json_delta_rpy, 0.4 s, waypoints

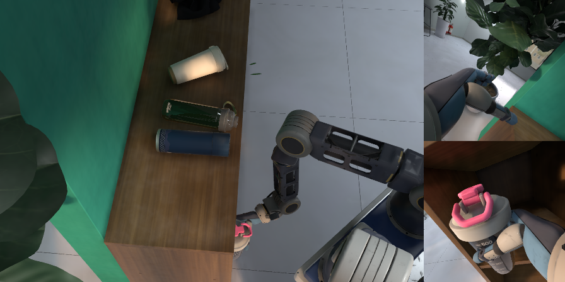R 518 242 463, -39 84 -38, 91 42 1, 77, tips 12 -6 104, 17 86 105, 3 82 106, -11 81 103. L 315 477 860, 99 -10 -14, -10 -100 1, 81, tips 13 10 103, 18 -89 104, 3 -89 105, -11 -90 102. Camera 174 586 1845, 42 -33 -85, -64 -77 -2

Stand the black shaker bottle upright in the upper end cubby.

{"right": {"position": {"x": 45.0, "y": 44.1, "z": -0.4}, "rotation": {"roll": -0.1, "pitch": -0.1, "yaw": -0.1}, "grip": 0.77, "thumb": {"thumb_x": 0.4, "thumb_y": 30.6, "thumb_z": 2.0}, "index": {"index_x": 0.0, "index_y": -16.2, "index_z": 3.0}, "middle": {"middle_x": 0.0, "middle_y": -8.0, "middle_z": 0.3}, "ring": {"ring_x": 1.0, "ring_y": -6.1, "ring_z": 0.3}}, "left": {"position": {"x": 0.0, "y": 0.1, "z": 0.0}, "rotation": {"roll": 0.0, "pitch": -0.1, "yaw": 0.0}}}
